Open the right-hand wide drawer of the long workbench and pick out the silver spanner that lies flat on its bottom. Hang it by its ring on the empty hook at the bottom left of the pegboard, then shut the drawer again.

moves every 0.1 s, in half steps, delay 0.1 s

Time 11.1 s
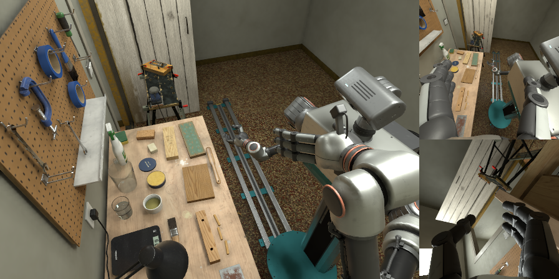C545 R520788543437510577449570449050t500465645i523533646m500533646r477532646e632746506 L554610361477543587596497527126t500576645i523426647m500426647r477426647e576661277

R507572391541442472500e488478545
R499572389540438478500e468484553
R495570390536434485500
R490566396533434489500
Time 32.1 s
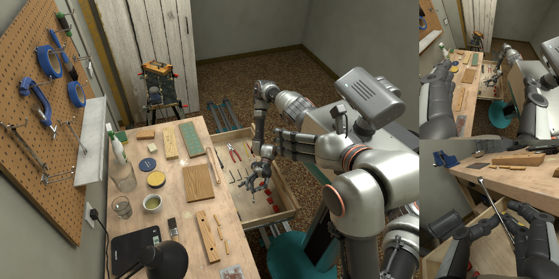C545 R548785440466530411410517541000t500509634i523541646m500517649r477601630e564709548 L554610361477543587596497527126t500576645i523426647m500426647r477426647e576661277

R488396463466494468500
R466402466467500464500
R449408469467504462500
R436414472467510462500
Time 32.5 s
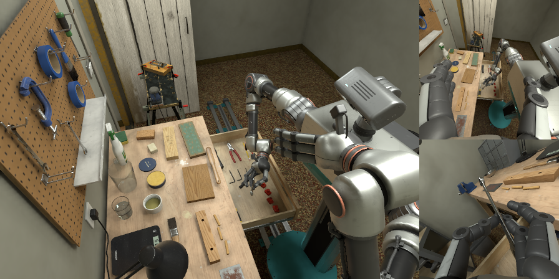C545 R544763432474515405418548530000t500509634i523541646m500517649r477601630e552698548 L554610361477543587596497527126t500576645i523426647m500426647r477426647e576661277

R428420474467514462500
R421428477467514462500
R415432478469514463500
R410436479471516463500
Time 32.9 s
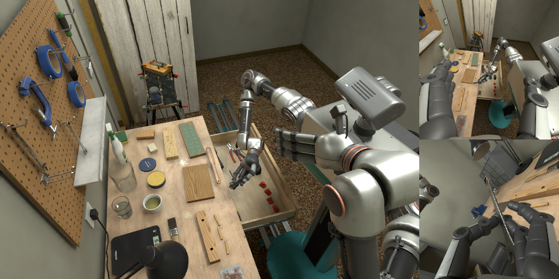C545 R527745426467501406439576522000t500509634i523541646m500516649r477601630e547693547 L554610361477543587596497527126t500576645i523426647m500426647r477426647e576661277

R409440478471516465500
R406444480470516467500m500492498
R402446479472516469500m500490497
R402446479473514472500i500499500
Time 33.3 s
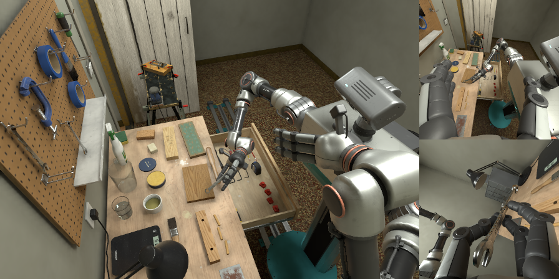C545 R506731421456490411463593508000t500509634i523541646m500516649r477601630e546697545 L554610361477543587596497527126t500576645i523426647m500426647r477426647e576661277

R406450480475514474500m500489496
R441472487485510484500
R480494496495504495500
R498502502
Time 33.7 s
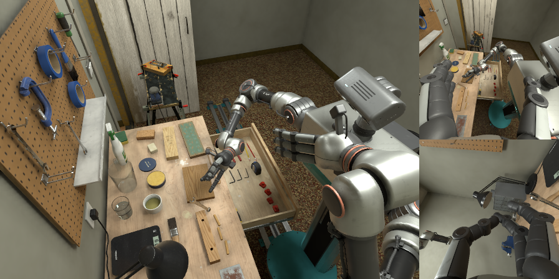C545 R490723418448485416478597496000t500508635i523541647m500515649r477601630e545706542 L554610361477543587596497527126t500576645i523426647m500426647r477426647e576661277

hold
hold
hold
hold
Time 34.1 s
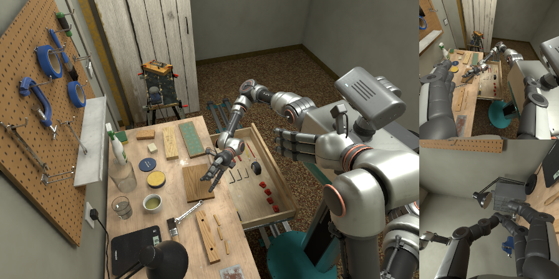C545 R490723418447485416478597496000t500508635i523541647m500515649r477601630e545707542 L554610361477543587596497527126t500576645i523426647m500426647r477426647e576661277

R500500500
hold
Rt500501500i500501500m500491497
Rt500487509i500510501m500503501
Rt500457517i500535498m500527504r500501500
Rt500436515i500546493m500549500
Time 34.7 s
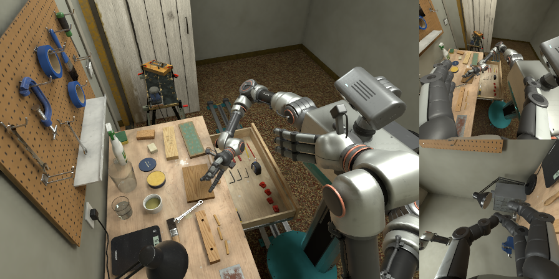C545 R490723418447485416478597496000t500505638i523546647m500516650r477601630e545707542 L554610361477543587596497527126t500576645i523426647m500426647r477426647e576661277

Rt500434506i500548484m500554496
Rt500448496i500526488
Rt500468494i500513491
Rt500480494i500509493
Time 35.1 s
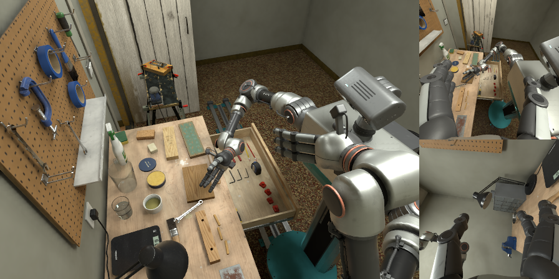C545 R490723418447485416478597496113t500439649i523594636m500570648r477602629e545707542 L554610361477543587596497527126t500576645i523426647m500426647r477426647e576661277

Rm500503499
hold
R499506496504498501500t500501499m500497500
R493522486514496501500t500508500m500491500
